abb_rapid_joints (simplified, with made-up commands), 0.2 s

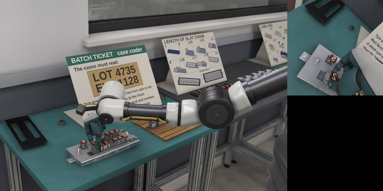R joints 51 2 37 -21 -66 48, 658 -311 50, -8 8 -99, 70 -70 -11, 6, tips 15 32 124, 16 60 125, 7 45 63, -10 42 56, -22 41 51. Torso joints 447. Base. Camera 427 636 637, 7 -92 -38, -99 -9 5
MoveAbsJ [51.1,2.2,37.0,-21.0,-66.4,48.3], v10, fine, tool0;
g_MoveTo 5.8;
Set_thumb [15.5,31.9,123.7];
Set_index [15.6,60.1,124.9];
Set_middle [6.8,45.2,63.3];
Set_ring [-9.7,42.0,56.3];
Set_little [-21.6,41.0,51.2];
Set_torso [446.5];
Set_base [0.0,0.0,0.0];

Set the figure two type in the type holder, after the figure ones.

MoveAbsJ [46.3,1.2,43.1,-25.9,-64.6,50.4], v150, fine, tool0;
g_MoveTo 0.0;
Set_thumb [17.3,49.5,117.3];
Set_index [18.5,42.0,118.0];
Set_ring [-9.8,42.2,56.0];
Set_little [-21.1,40.6,51.3];
